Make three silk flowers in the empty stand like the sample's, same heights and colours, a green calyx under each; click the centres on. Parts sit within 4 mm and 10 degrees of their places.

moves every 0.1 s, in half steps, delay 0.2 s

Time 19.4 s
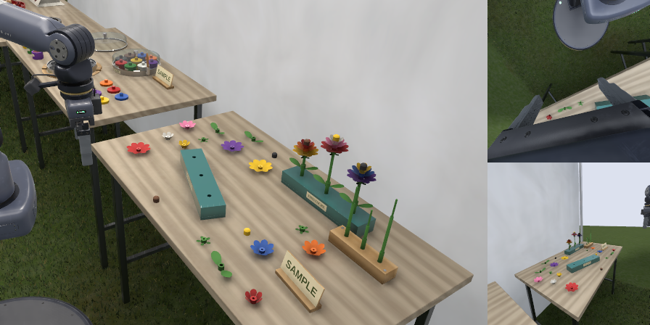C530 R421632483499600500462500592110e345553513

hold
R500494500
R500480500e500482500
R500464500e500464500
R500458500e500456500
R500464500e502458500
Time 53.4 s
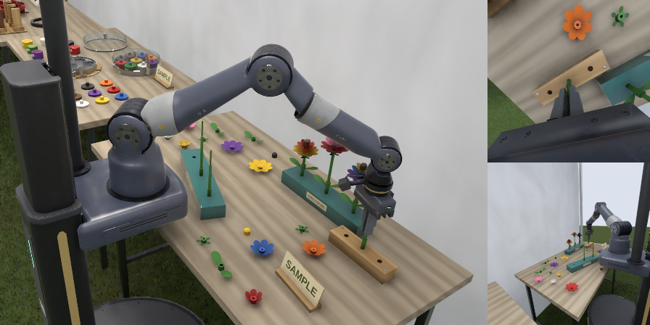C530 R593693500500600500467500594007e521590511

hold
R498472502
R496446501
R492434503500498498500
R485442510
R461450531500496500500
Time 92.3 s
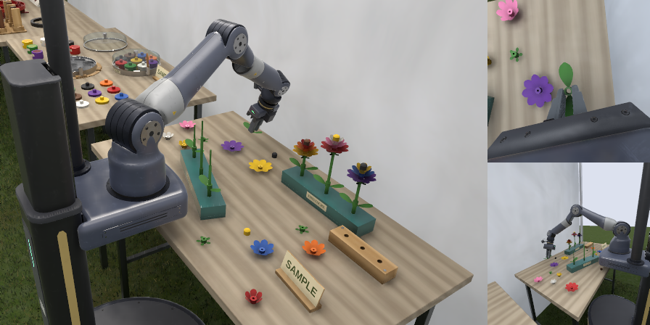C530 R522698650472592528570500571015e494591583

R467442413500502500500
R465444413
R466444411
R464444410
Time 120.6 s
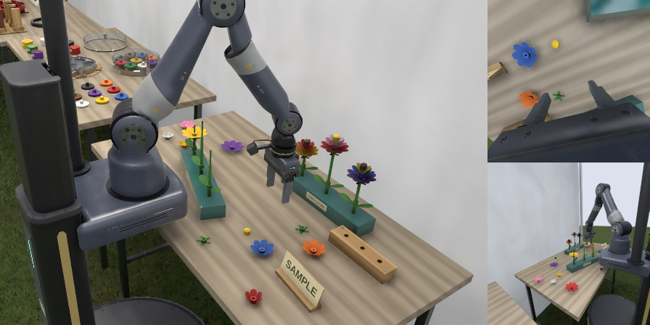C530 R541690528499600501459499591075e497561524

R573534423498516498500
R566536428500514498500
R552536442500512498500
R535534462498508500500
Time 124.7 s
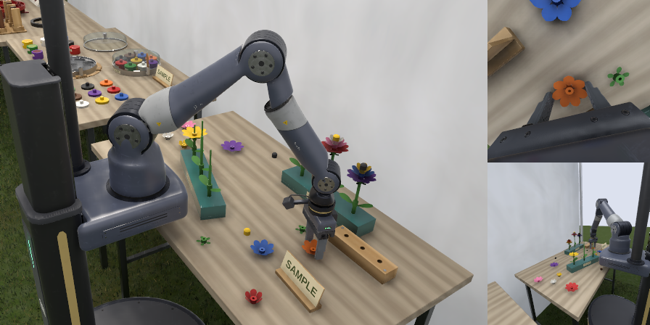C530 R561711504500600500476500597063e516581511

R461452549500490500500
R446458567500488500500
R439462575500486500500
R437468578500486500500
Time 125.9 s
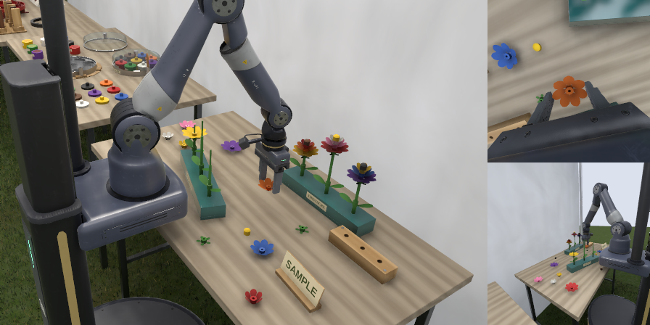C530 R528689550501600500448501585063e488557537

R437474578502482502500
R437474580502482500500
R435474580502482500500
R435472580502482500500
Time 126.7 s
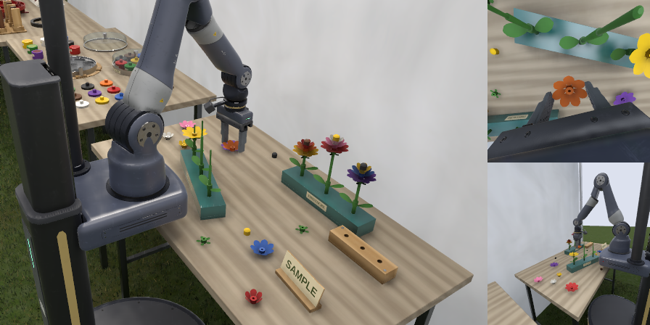C530 R501678585500600499428501569063e467551549

R437470576502486500500
R437468576502486502500
R438468572502488502500
R448474559500490502500
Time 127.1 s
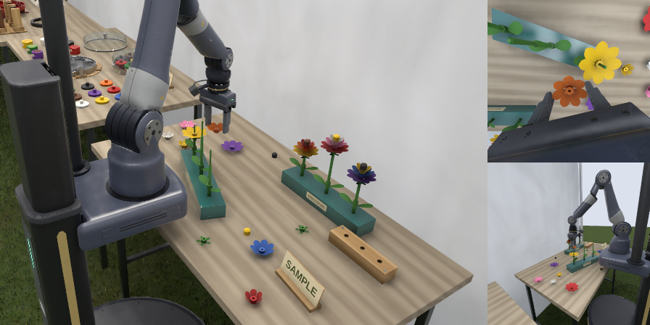C530 R488671603501600500420500560063e459550552

R462482543500492500500
R481492522
hold
hold
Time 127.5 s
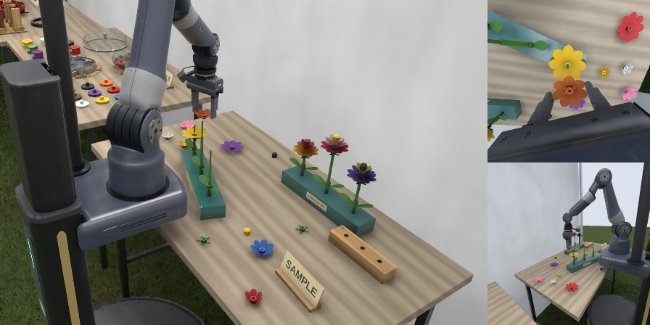C530 R480667613501600500417501556063e456551555

hold
hold
hold
R503498496
R505498497
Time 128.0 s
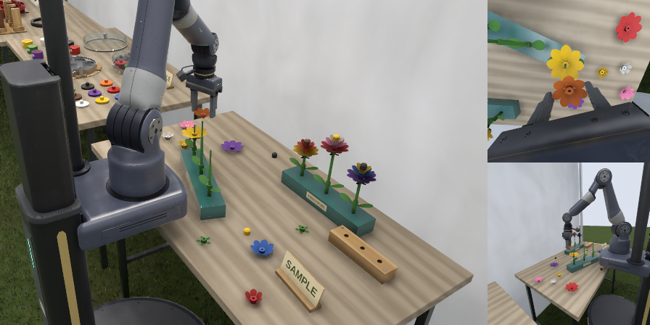C530 R480667613500600500417500556063e456551555

R503500496
hold
hold
R488500482
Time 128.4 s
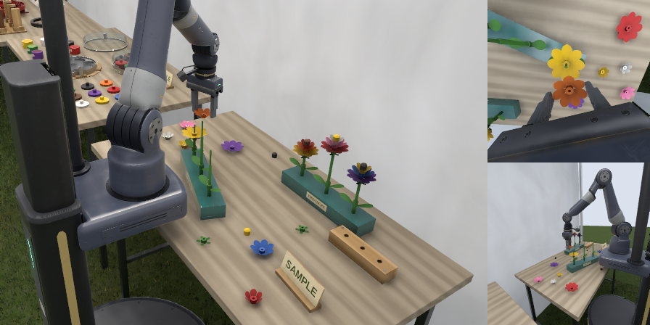C530 R480667613500600500417500556063e456551555

R476500467
R473502462
R476504468
R485506478
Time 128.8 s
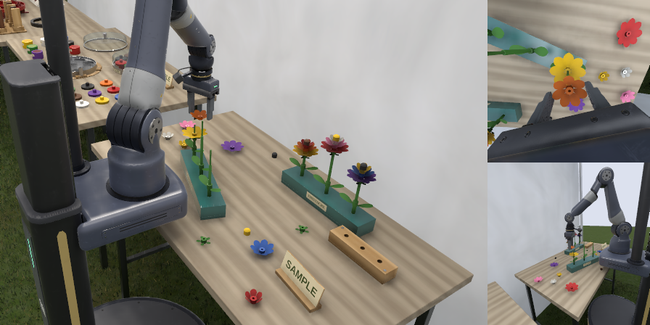C530 R476668608501600500417500556063e454549552

R491504489
R497506495
R500508498
R500512498
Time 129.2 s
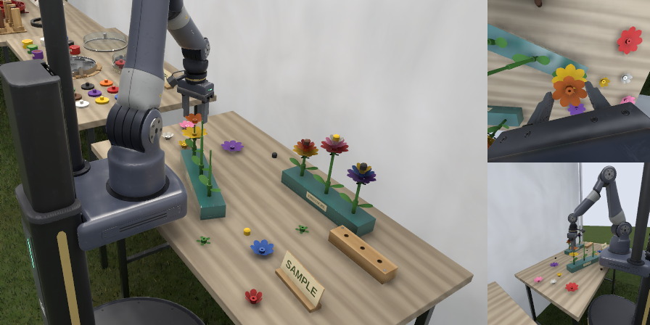C530 R474669605501600500417500556063e453548550

R500512498
R500508498
hold
hold
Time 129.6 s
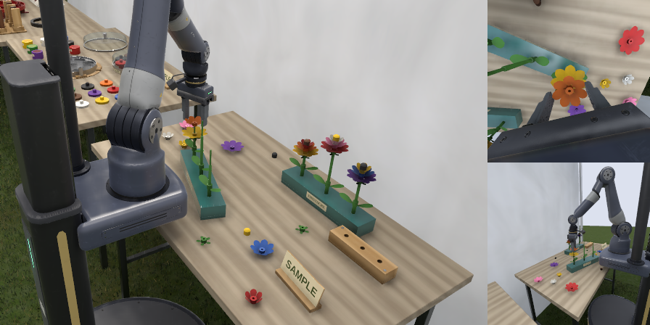C530 R474672605500600500417500556063e454549552

hold
R500510498
R500522498
R500526498
R500522498
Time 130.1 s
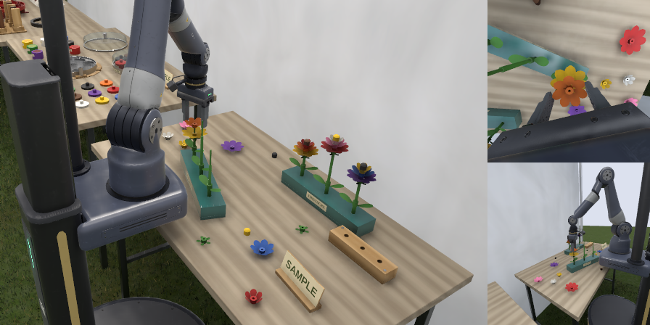C530 R474674605500600500417500556063e454550554

R500514498
R500506498500500500509
hold
hold
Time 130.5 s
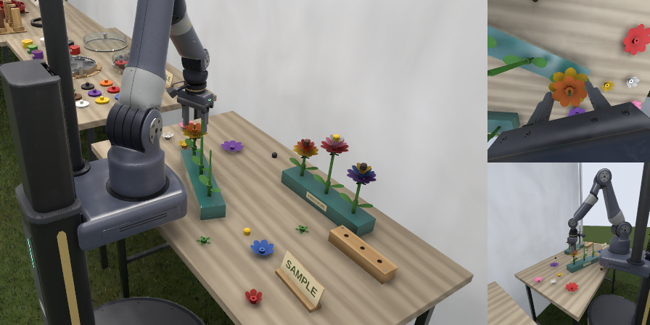C530 R474678605500600500417500556064e455551557

hold
hold
hold
R500476498
R505456497502500500497
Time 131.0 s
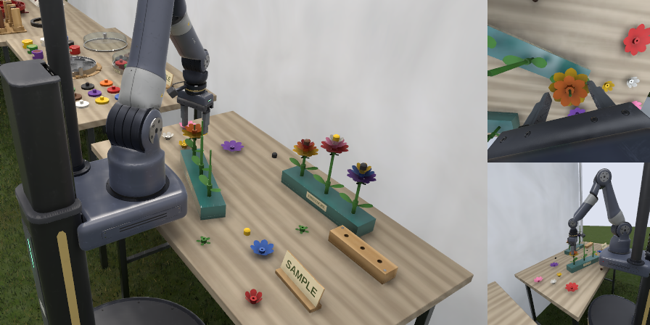C530 R474678605500600500417500556072e455551557

R518456484
R537468469500500500497
R557486449
R570502433500502500497
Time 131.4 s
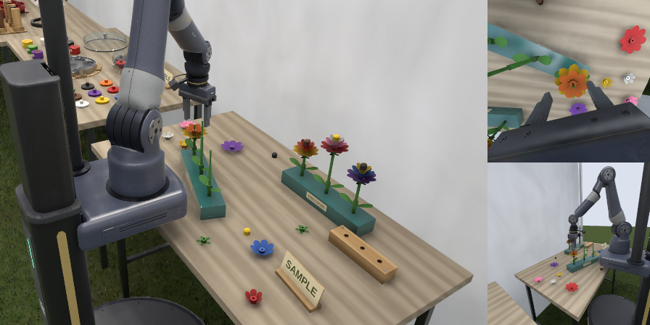C530 R477669602500600501417500556066e454548549

R571512421500506500500
R568518416498508500497
R564520412498508500500
R559522409500508498497
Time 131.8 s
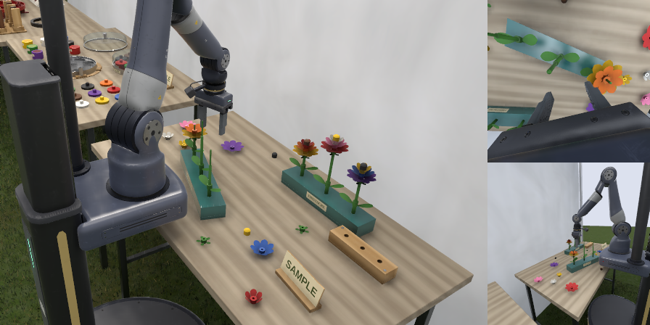C530 R492671585499600500419499559060e459547542

R555522405500510498500
R553522404498510498497
R549524404498512500500
R546524401498512500497
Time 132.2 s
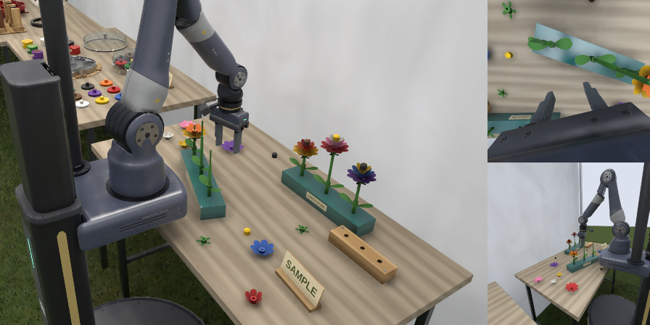C530 R503676565500600501423499564054e464547537

R540524400498512498500
R538524398498512498497
R534524396498512500500
R532522397498512500500
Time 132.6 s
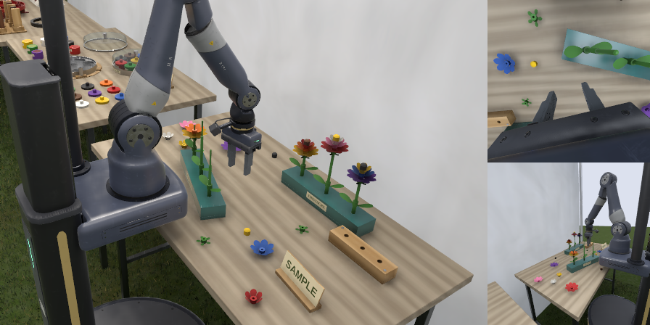C530 R511681544500600501429499571048e472548531

R530522397498512498500
R526522397498512500500
R524522394498512500500
R523522392498510500500
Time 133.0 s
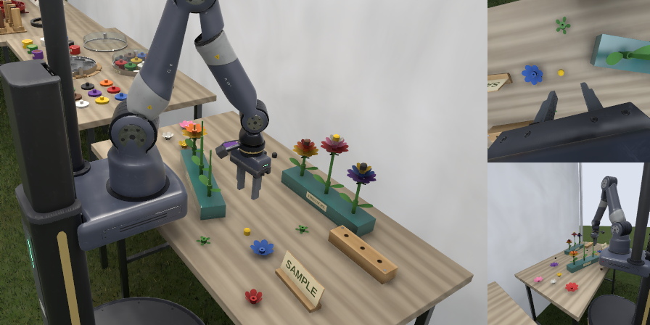C530 R517686521499600501436499577048e480551521

R519524392498510500500
R515524391498512500500
R513522393498512500500
R513522391498510500500
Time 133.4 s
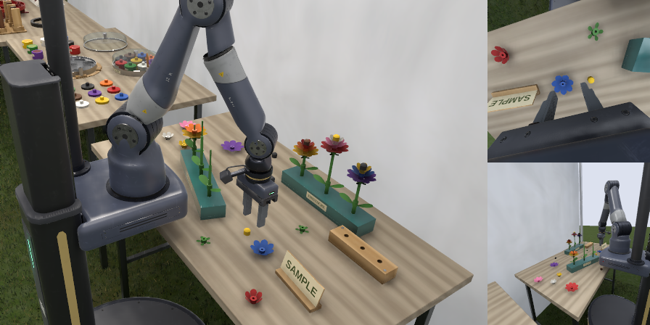C530 R520691499499600501442499582048e486555508

R508522394498508500500
R504524394498508500500
R502526395498508500500
R501528401498506500500
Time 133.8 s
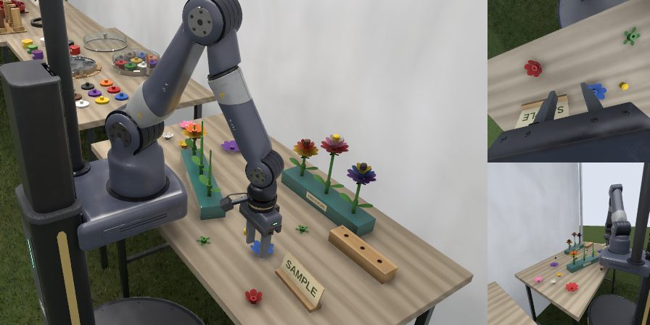C530 R521696475499600501448499586048e489561494

R500528425
R497528451
R497516477
hold
